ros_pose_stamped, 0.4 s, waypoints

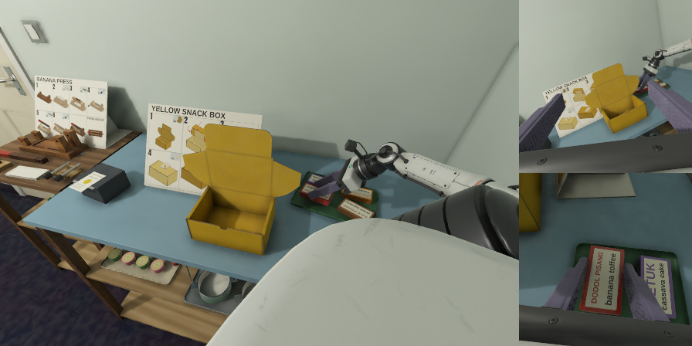R 304 -658 53, 68 7 -73, 10 -100 0, 55. L 433 86 408, 5 -100 -7, -99 -4 -15, 128. Base. Head -55 38. Camera 120 -71 572, 46 -65 -61, -82 -58 0
right_pose: {position: {x: 0.3037, y: -0.6576, z: 0.0535}, orientation: {x: -0.929, y: -0.045, z: -0.367, w: 0.018}}
right_gripper: {position: 0.0548}
left_pose: {position: {x: 0.4334, y: 0.0863, z: 0.4081}, orientation: {x: 0.491, y: -0.542, z: 0.528, w: 0.431}}
left_gripper: {position: 0.1280}
base: {forward: 0.0000, left: 0.0000, turn_left: 0.000}
head: {pan: -0.955, tilt: 0.655}

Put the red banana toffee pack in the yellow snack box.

right_pose: {position: {x: 0.2840, y: -0.6471, z: 0.1335}, orientation: {x: -0.933, y: -0.111, z: -0.327, w: 0.097}}
right_gripper: {position: 0.0448}
left_pose: {position: {x: 0.4343, y: 0.0859, z: 0.4073}, orientation: {x: 0.492, y: -0.541, z: 0.529, w: 0.430}}
base: {forward: 0.0006, left: 0.0002, turn_left: 0.000}
